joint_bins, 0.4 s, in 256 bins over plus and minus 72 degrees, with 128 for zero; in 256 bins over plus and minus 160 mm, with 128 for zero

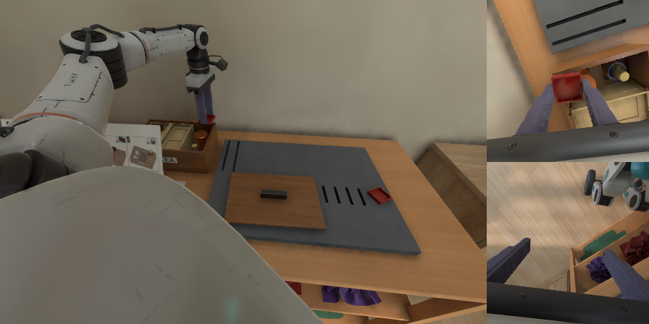R joints 13 100 24 131 -57 110 -132, 252 -350 302, 0 0 -100, 0 100 0, 128. L joints 110 69 -119 51 102 -86 104, 449 647 144, 0 0 -100, -82 -57 0, 49. Torso joints 360. Base. Head 49 44. Camera 124 62 533, 47 54 -69, 75 -66 0

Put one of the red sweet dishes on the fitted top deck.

128 127 128 128 128 129 128 255 128 127 128 128 128 128 128 78 128 128 128 142 128 128
